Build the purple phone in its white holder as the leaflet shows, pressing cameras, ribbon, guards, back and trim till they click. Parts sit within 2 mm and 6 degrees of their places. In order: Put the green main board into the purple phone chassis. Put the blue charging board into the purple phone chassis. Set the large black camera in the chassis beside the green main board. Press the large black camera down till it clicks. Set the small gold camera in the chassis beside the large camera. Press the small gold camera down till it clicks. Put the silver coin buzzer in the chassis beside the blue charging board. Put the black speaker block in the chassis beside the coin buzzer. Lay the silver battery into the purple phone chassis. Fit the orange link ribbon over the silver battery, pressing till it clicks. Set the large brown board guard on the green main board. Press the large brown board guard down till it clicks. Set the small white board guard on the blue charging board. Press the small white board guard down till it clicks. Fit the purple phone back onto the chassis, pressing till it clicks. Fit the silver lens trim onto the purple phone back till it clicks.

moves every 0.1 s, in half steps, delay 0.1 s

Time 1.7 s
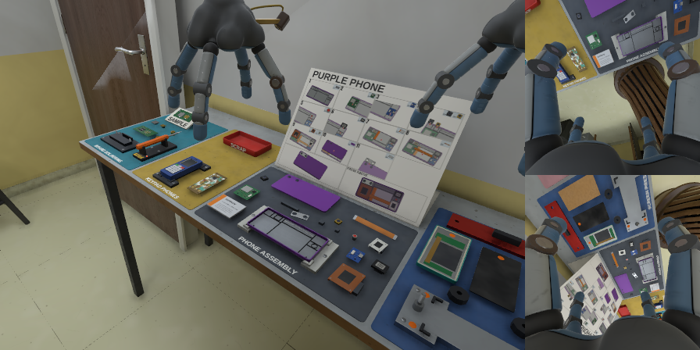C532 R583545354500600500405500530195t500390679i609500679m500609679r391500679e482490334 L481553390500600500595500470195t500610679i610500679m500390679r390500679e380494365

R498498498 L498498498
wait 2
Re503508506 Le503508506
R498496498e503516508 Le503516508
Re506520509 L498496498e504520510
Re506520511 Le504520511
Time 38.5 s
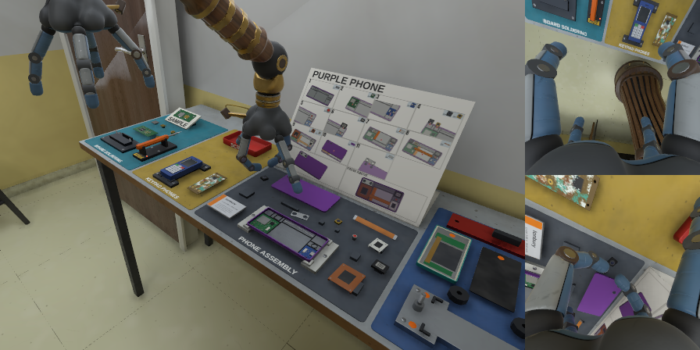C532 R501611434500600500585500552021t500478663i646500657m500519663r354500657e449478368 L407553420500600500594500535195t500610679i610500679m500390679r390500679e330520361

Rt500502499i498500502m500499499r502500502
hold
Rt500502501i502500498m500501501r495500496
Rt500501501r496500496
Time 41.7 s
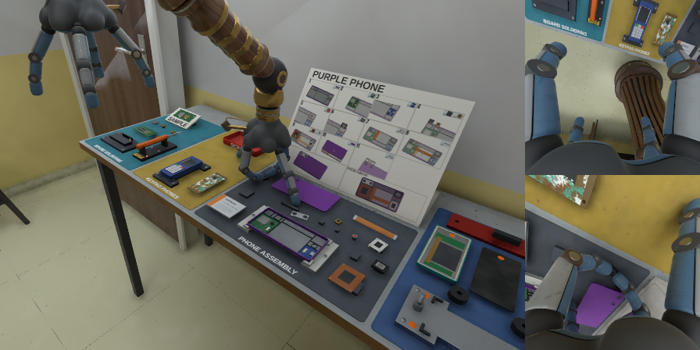C532 R502619434500600500584500555010t500485663i639500664m500515663r363500665e454483367 L407553420500600500594500535195t500610679i610500679m500390679r390500679e330520361

R501478492
R502474475500496500500
R504476451500490498500
R505482424500484500500e453482484
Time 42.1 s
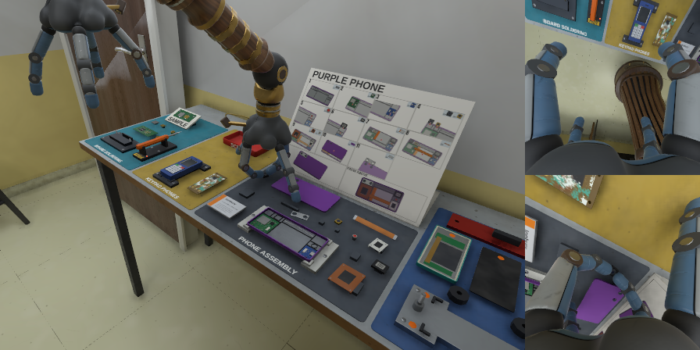C532 R502616432500600500583500556010t500485663i640500663m500515663r363500665e450480367 L407553420500600500594500535195t500610679i610500679m500390679r390500679e330520361

R506488406500482500500e452486480
R506496395500480500500e453496474
R506498395498478500500e456502469
R507500401498480498500e464508470
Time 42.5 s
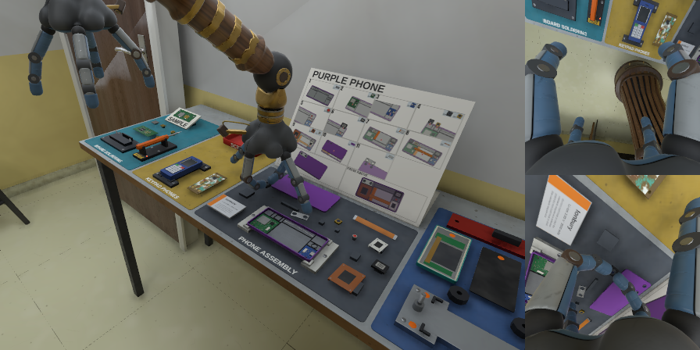C532 R502613413500600501575499567010t500485663i640500663m500515663r363500665e438477362 L407553420500600500594500535195t500610679i610500679m500390679r390500679e330520361

R505500414498484500500
R503500437498488500500
R503500461498492500500
R501500482
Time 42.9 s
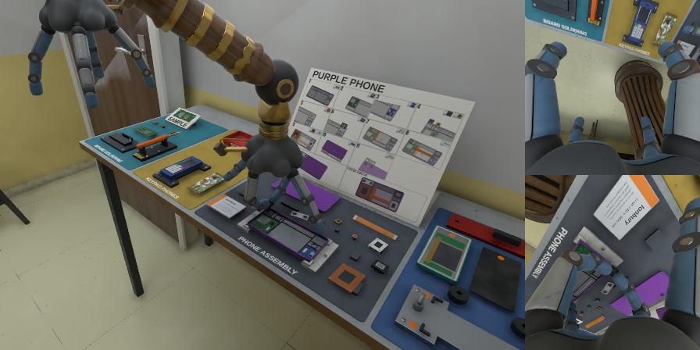C532 R504613395500600501565499576010t500485663i640500663m500515663r363500665e431479355 L407553420500600500594500535195t500610679i610500679m500390679r390500679e330520361

hold
R502500498
hold
hold
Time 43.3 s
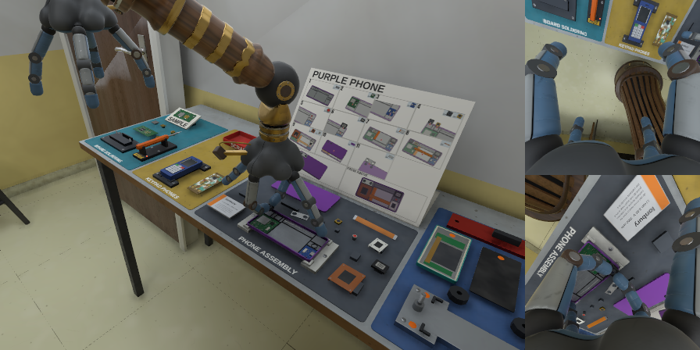C532 R503613393500600500564500577010t500485663i640500663m500515663r363500665e430479355 L407553420500600500594500535195t500610679i610500679m500390679r390500679e330520361

hold
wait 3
R501504496
R503510493
R501510496
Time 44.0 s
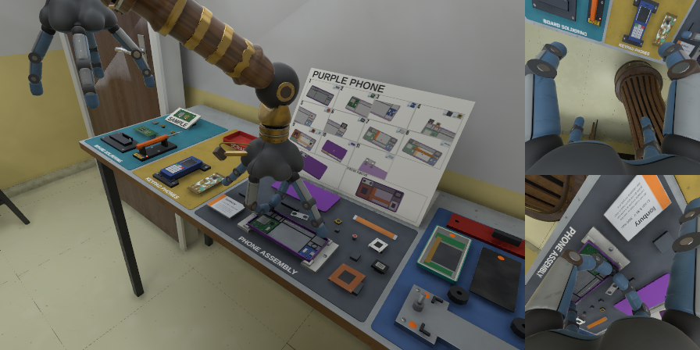C532 R504614393500600500564500576010t500485663i640500663m500515663r363500665e431479355 L407553420500600500594500535195t500610679i610500679m500390679r390500679e330520361

R500506502
R500502502
Rt500501500i501500499
Rm500499500
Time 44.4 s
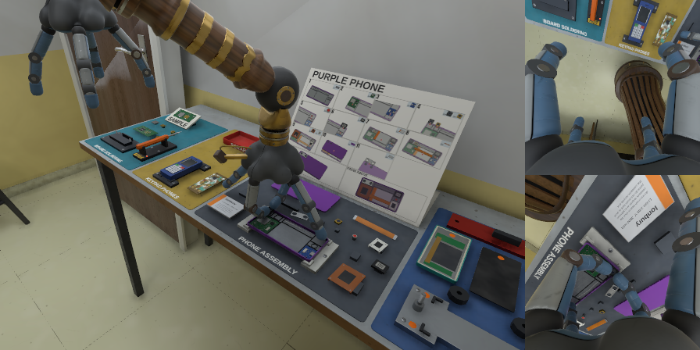C532 R504616393500600500564500576010t500485663i640500663m500515663r363500665e431481354 L407553420500600500594500535195t500610679i610500679m500390679r390500679e330520361

Rt500499500i501500500m500501500
Rm500502500
Rt500497500m500503500
Ri504500497m500503500r496500497
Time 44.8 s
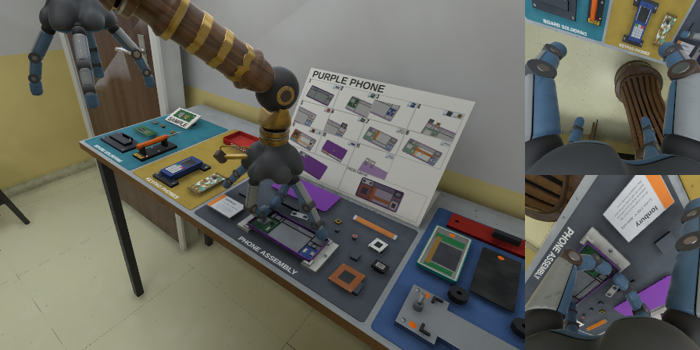C532 R504615393500600500564500577012t500484663i639500664m500516663r363500665e431481354 L407553420500600500594500535195t500610679i610500679m500390679r390500679e330520361

Ri505500496r494500495
Ri505500496r493500495
Rr495500496
Ri502500498
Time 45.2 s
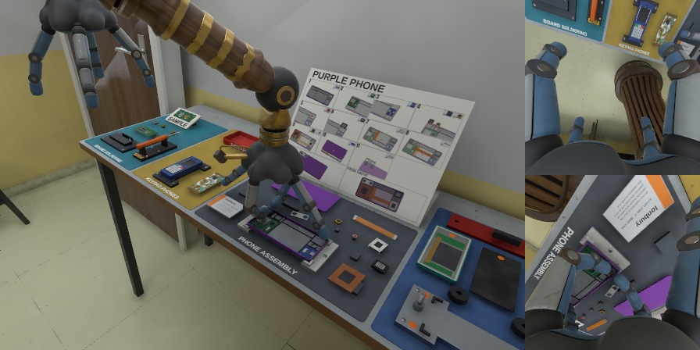C532 R504615393500600500564500577017t500482663i645500659m500518663r356500659e431481354 L407553420500600500594500535195t500610679i610500679m500390679r390500679e330520361

Rr499500499
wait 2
R502496500502496498500i503500497
R502492502504492497500
R503492506508478497500
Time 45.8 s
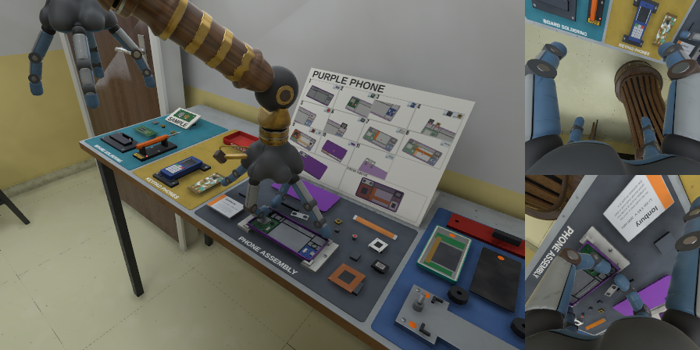C532 R504615394501600501563499578017t500482663i644500660m500518663r354500658e431481354 L407553420500600500594500535195t500610679i610500679m500390679r390500679e330520361

R506496509511466494500
R508500509511462492500e486528468
R510500508511464494500e491528471
R505504507510476496500e497524480
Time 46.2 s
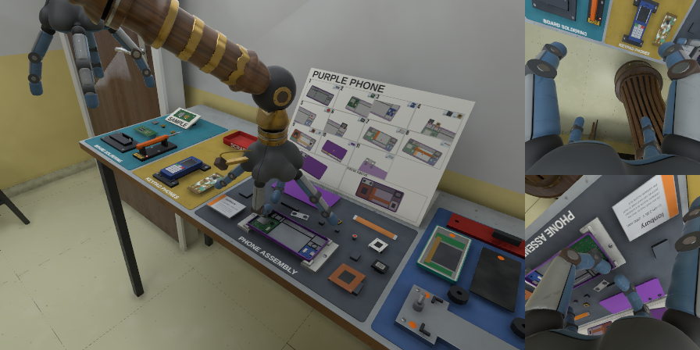C532 R505614396504600508542491590017t500482663i644500660m500518663r354500658e427485348 L407553420500600500594500535195t500610679i610500679m500390679r390500679e330520361

R502510502504490499500
R500514500502498500500
R502520498
R502526498
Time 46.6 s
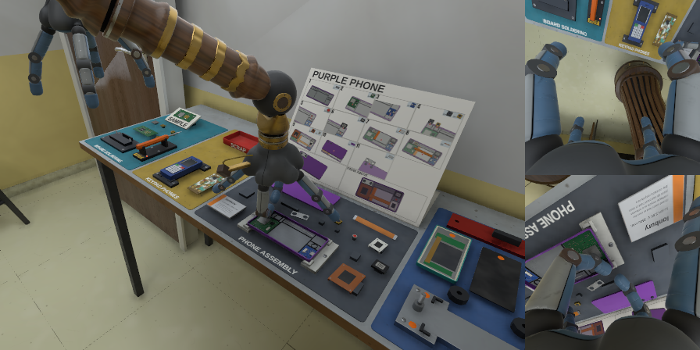C532 R505616397504599511534488593014t500484660i644500660m500518663r354500658e427488345 L407553420500600500594500535195t500610679i610500679m500390679r390500679e330520361

R502528500t500496505
R504532501
R505536503t500492510
R505534505502500500500t500490512
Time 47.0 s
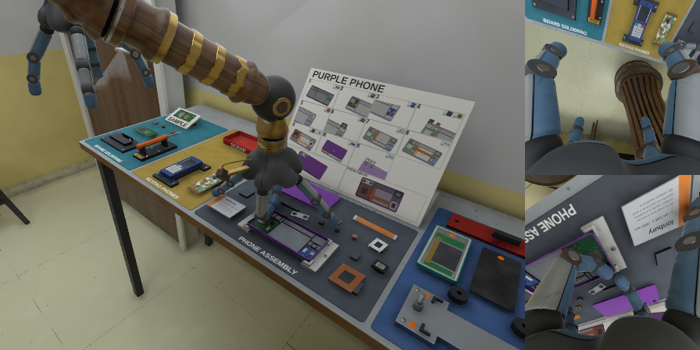C532 R505618396504599510534489593011t500488654i644500660m500518663r354500658e428490345 L407553419500600500594500535195t500610679i610500679m500390679r390500679e330520361

Rt500488515
Rt500487516
Rt500485517
Rt500484519
Rt500482520
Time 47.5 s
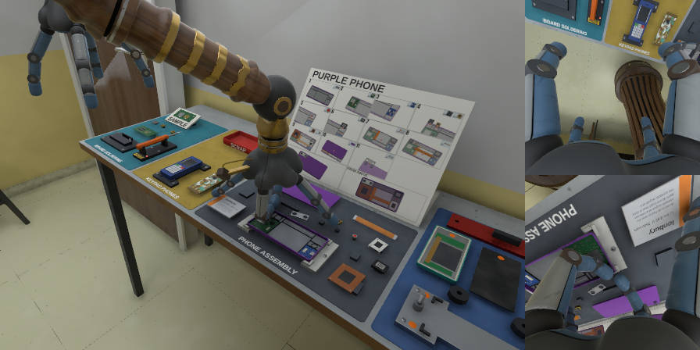C532 R505618396504600509534490593011t500488654i644500660m500518663r354500658e429490346 L407553419500600500594500535195t500610679i610500679m500390679r390500679e331520361

R505532503t500476521m500504499
R505522503t500474521
R505508503t500472521m500503500
R502498500t500472520
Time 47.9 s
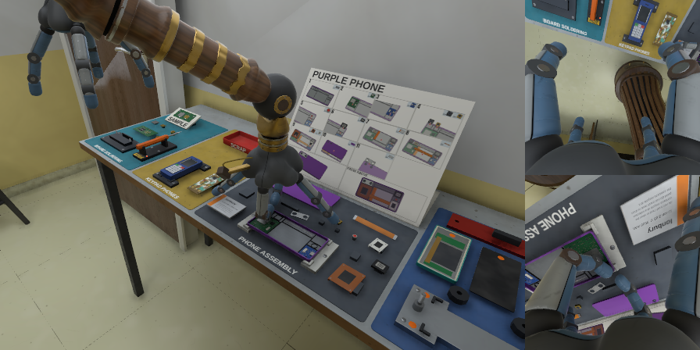C532 R505617397504599510534490593016t500485657i644500660m500521662r354500658e429490346 L407553420500600500594500535195t500610679i610500679m500390679r390500679e331520361

R501492494t500474517
R500490490t500476514e491492495
R502492487e498494500
R518496487500504500500t500486506e510498508
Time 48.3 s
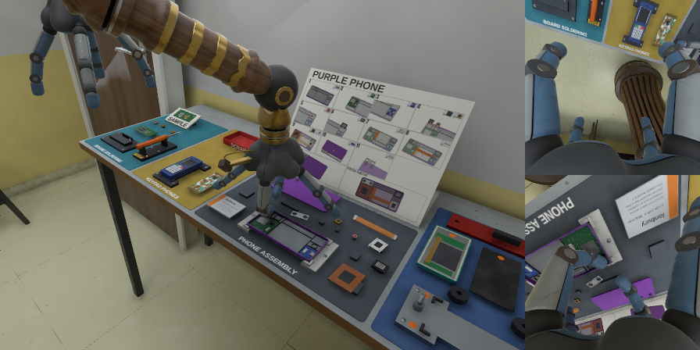C532 R506613398504599511534489593031t500471670i644500660m500522663r354500658e427487346 L407553420500600500594500535195t500610679i610500679m500390679r390500679e330520361

R540498485498510500500t500505499i502500498m500497500
R568498484496514503500t500517491m500498499r501500501
R586494483494518503500t500520488i500500499m500498499r504500503
R597496477492520503500t500509493i504500496m500498500r499500499e572506552
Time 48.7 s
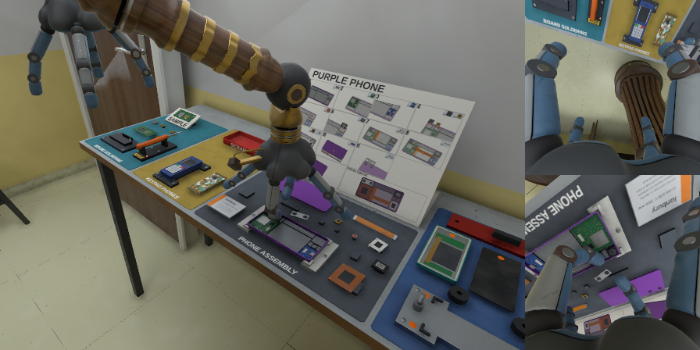C532 R514612395504600509540490591029t500472670i643500660m500520663r355500658e431488350 L407553420500600500594500535195t500610679i610500679m500390679r390500679e330520361

R601496476493520505500t500503498i503500497
R594494478493520505500i503500497
R582496480494518503500t500501499i503500497
R558496486496512503500i503500497e553502525
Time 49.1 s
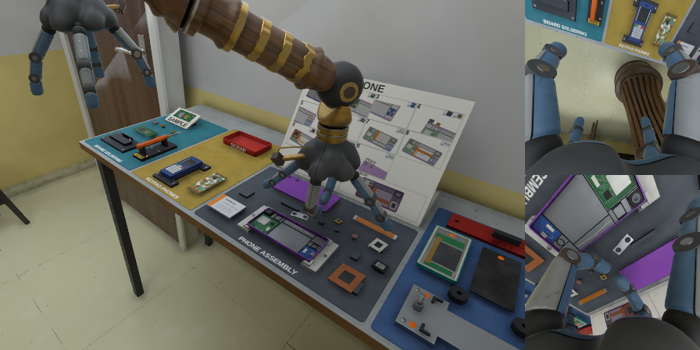C532 R535611391501600502553497585017t500482663i640500662m500519663r354500657e448490360 L407553420500600500594500535195t500610679i610500679m500390679r390500679e330520361

R537498490498508500500i507500494e538500518
R517498495i507500494
Ri505500496
R502498498500500500500i503500497
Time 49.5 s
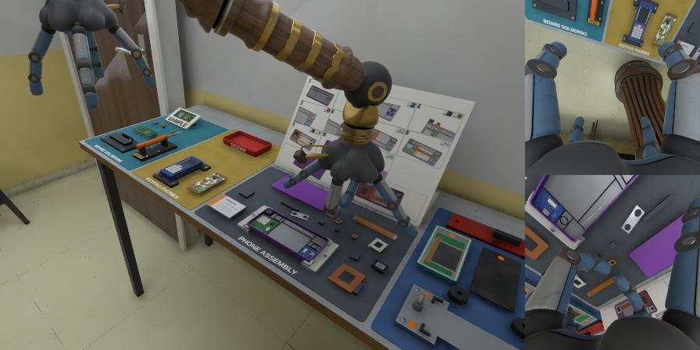C532 R544611389500600500559500581017t500482662i643500660m500518663r354500657e455490364 L407553420500600500594500535195t500610679i610500679m500390679r390500679e330520361

R502500498i501500499
hold
hold
hold
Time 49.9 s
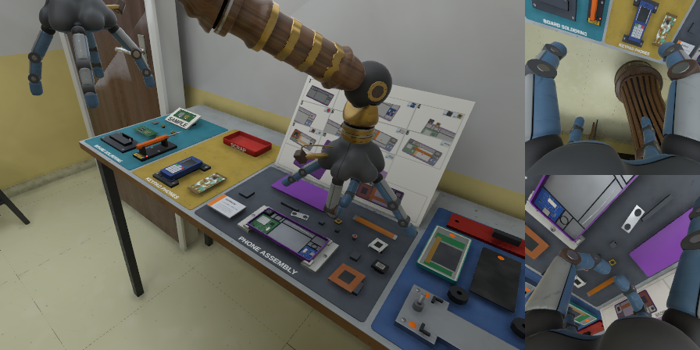C532 R544611389500600500559500581017t500482662i646500658m500518663r354500657e456490364 L407553420500600500594500535195t500610679i610500679m500390679r390500679e330520361

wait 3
R502514498
R502528498
R502530498
R502526498500502500500
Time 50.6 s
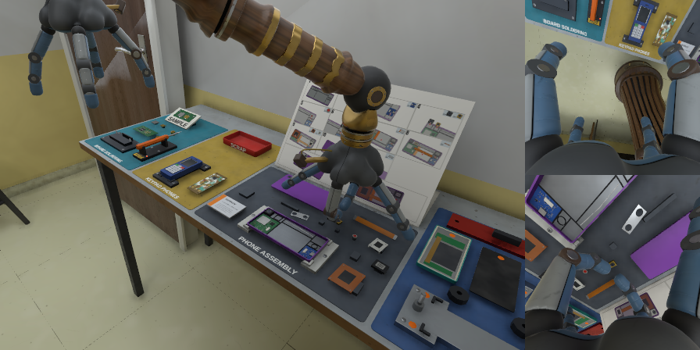C532 R544614389500600500559500581017t500482662i646500658m500518663r354500657e457492363 L407553420500600500594500535195t500610679i610500679m500390679r390500679e330520361

R502520498
R502516498
R500510498
hold
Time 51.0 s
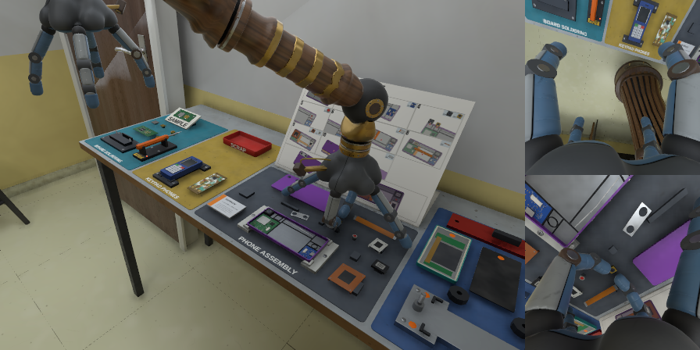C532 R544619389500600500560500580017t500482662i646500658m500518663r354500657e459494362 L407553420500600500594500535195t500610679i610500679m500390679r390500679e330520361

hold
Rt500502500m500498500
Rt500505500m500495500
hold
Rt500505500m500495500
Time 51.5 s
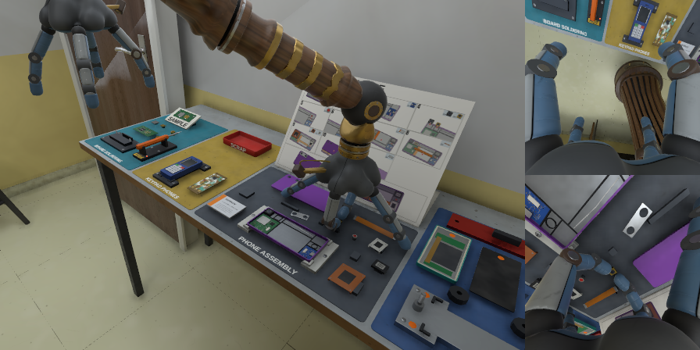C532 R544619389500600500560500580013t500484663i646500658m500517663r354500657e459495362 L407553420500600500594500535195t500610679i610500679m500390679r390500679e330520361

Rt500505500m500495500
Rt500502500m500498500
Rt500501498i498500502m500498497r503500502
Ri496500503r505500505
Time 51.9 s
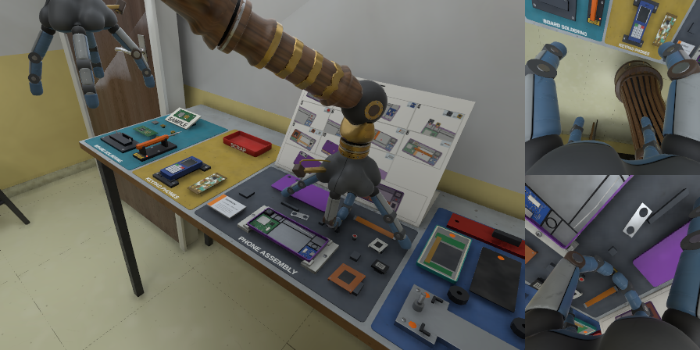C532 R544619389500600500560500580006t500488664i646500658m500514664r354500657e459494362 L407553420500600500594500535195t500610679i610500679m500390679r390500679e330520361

Rr506500505
Ri497500503m500498499r506500505
Ri495500504r502500501
hold
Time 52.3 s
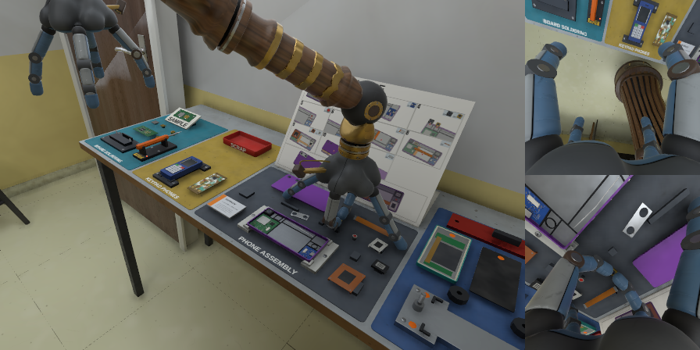C532 R544619389500600500560500580007t500488663i642500661m500514662r363500665e459495362 L407553420500600500594500535195t500610679i610500679m500390679r390500679e330520361

hold
hold
hold
R502490498
R497480496
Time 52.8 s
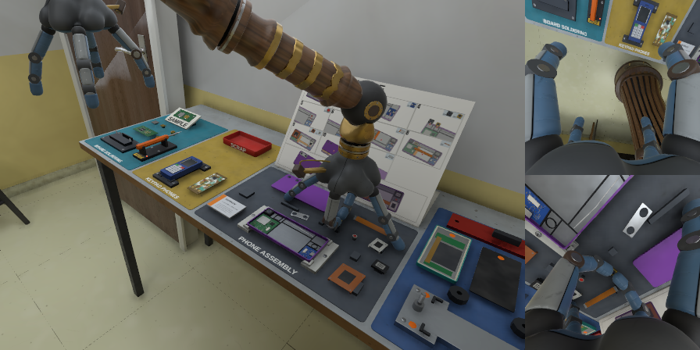C532 R544619389500600500560500580006t500488663i637500665m500514663r364500666e459495362 L407553420500600500594500535195t500610679i610500679m500390679r390500679e330520361

R483476497
R465476498500502502500e472478503
R441480498500504500500e455472498
R422488497500504500500e441472488
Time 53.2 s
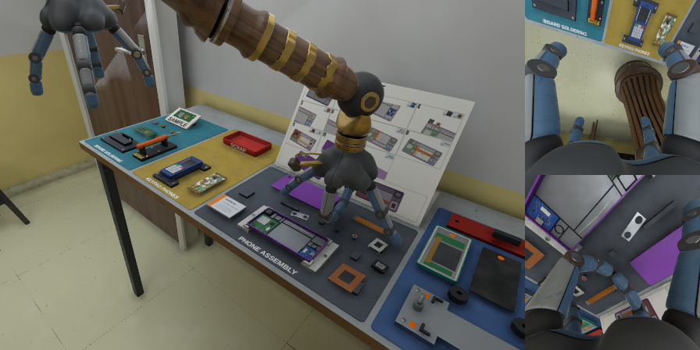C532 R540615389500600500560500580006t500488663i637500665m500514663r365500667e454491362 L407553420500600500594500535195t500610679i610500679m500390679r390500679e330520361

R410494497500504500500e436474481
R408498498500504500500e439476478
R416500496498504500500
R430500496498504500500
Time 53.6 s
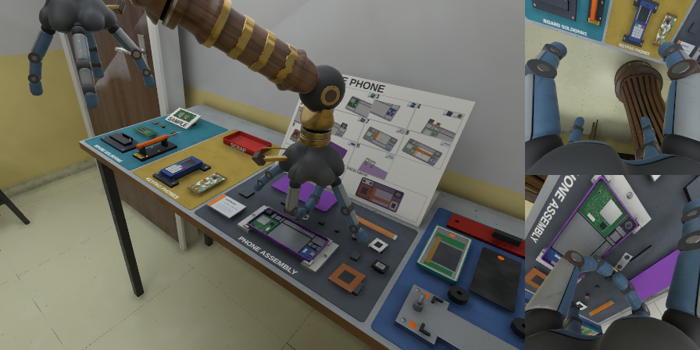C532 R521613389500600501563499578006t500488663i637500665m500514663r365500667e439485358 L407553420500600500594500535195t500610679i610500679m500390679r390500679e330520361

R451500498
R471498499500502502500
R487500496
R495500497
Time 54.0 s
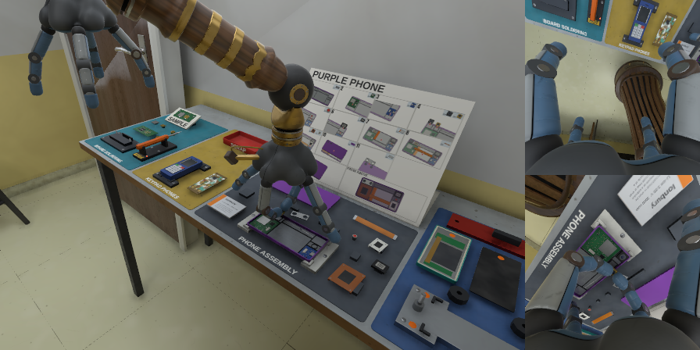C532 R509613389500600500565500576006t500488663i637500665m500514663r365500667e432482354 L407553420500600500594500535195t500610679i610500679m500390679r390500679e330520361

hold
hold
hold
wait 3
R502504498500504500500
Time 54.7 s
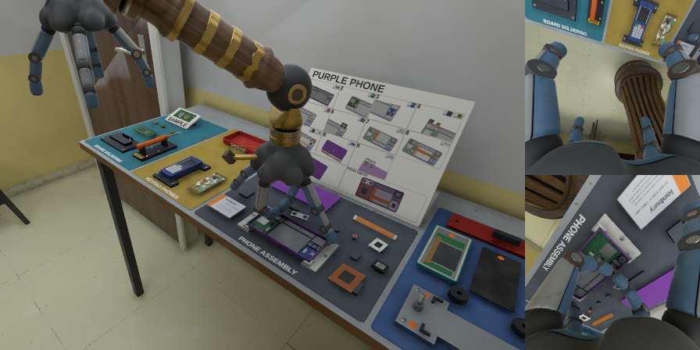C532 R509613389500600500565500576006t500488663i637500665m500514663r365500667e431482354 L407553420500600500594500535195t500610679i610500679m500390679r390500679e330520361

R502508498500506500500
R502510498500506500500
R502508498
hold
